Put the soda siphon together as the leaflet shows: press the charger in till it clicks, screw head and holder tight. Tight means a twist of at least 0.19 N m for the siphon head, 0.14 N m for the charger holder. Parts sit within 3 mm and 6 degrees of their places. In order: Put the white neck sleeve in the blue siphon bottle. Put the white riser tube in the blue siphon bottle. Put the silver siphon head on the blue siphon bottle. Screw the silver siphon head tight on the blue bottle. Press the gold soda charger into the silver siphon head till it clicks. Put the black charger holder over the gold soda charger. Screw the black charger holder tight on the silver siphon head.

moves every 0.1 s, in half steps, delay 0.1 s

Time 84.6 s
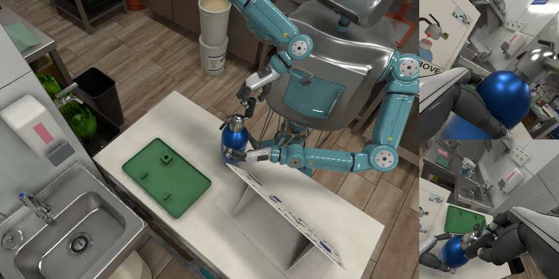C557 R534677401491600496402491484022t515529624i524566625m506566625e515609456 L525725395432512572572499569094t515509624i521400625m504401627e647713371

R500502496500594500500
R498502498500594498500t503509498
R498502498500596498500
R500502498502596498500e533510466
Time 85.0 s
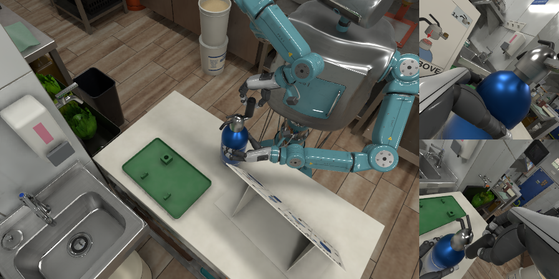C557 R534677401491600502414491550022t514529624i524566625m506566625e525610445 L525725395432512572572499569094t515509624i521400625m504401627e647713372

R500502500502588498500t502507498m500498499e559490479
R500500498500556498500t501502500i500499500m500499500e550484492
R500498498498514498500t499500500i500501500m500501500
R500498500498460498500t500499500i500502500m500502500e485496513
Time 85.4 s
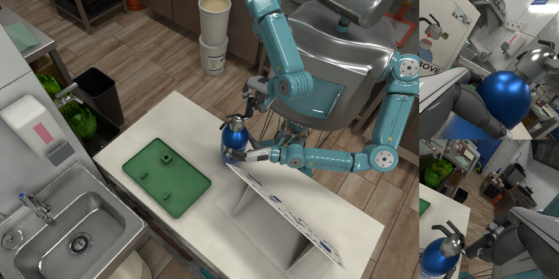C557 R534677401493599508456490589023t515528624i524566625m506566625e535610439 L526725395432512572572499569094t515509624i521400625m504401627e647713372

R502500500500418498500t500499500i500502500m500503500
R502500502500398498500t500498500i500503500m500503500
R500500502500394500500t500498500
R500500502500392500500t500498500i500501500e440496553
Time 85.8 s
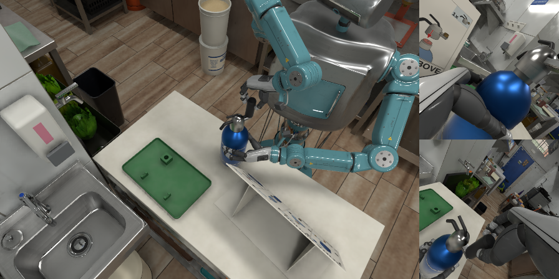C557 R534677401492600504419491558028t515526624i524568625m506569625e531607445 L526725395432512572572499569094t515509624i521400625m504401627e647713372

R500500502500394500500
R498500500500396498500t500499500
R500500500500394498500t500499500i500501500m500501500e407532570
R498500502500394500500e395558573
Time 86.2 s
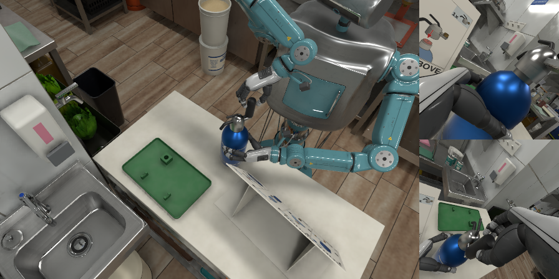C557 R534677401492600497402491483030t514524624i524570625m506570625e517608457 L526725395432512572572499569094t515509624i521400625m504401627e647713372

R496500502500394500500
R498500500500396500500t501499500
R498500500500396498500e422586588
R496502500500398498500
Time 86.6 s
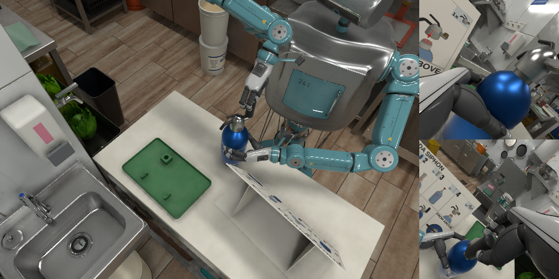C557 R535677401496600492443491418032t515523624i524570625m506571625e496622474 L526725395432512572572499569094t515509624i521400625m504401627e647713371

R496502500500402500500
R498502500500404500500
R498500498500406498500
R496500496502406498500e481554485
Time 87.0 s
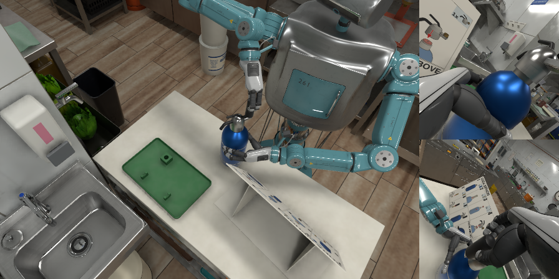C557 R535677401502600491513491401033t515523624i524571625m506571625e486639487 L526725395432512572572499569094t515509624i521400625m504401627e647713371

R496500496502402500500
R498502496502398500500
R500500498500394498500
R500502498500392498500t500505500i500496500m500496500
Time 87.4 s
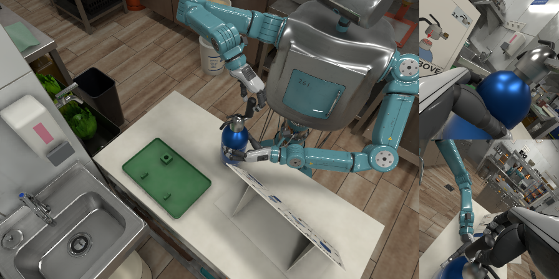C557 R534677401507600496575492434033t515523624i524571625m506571625e483648480 L526725395432512572572499569094t515509624i521400625m504401627e647713372

R500502496500392500500
R502502496500412500500t500505500i500496500e524500413
R502502498502454502500t500501500i501500500m500501500
R500502502502506502500t500504499i500499500m500499500
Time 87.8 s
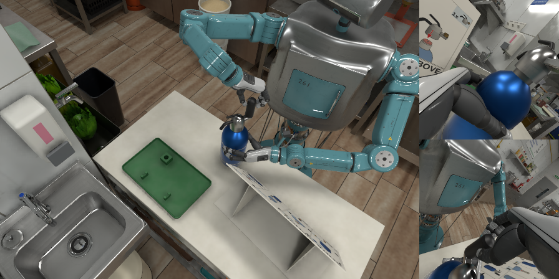C557 R534677400510599501599490501026t515526624i524567625m506567625e486650461 L526725395432512572573499569094t515509624i521400625m504401627e647713372

R500502502500560502500t500508498i499497499m500498499
R500502502500594502500t500505499i499498500m500499500
R500502504500606500500m500498500e483492601
R502500504500606500500t503504499i500497499
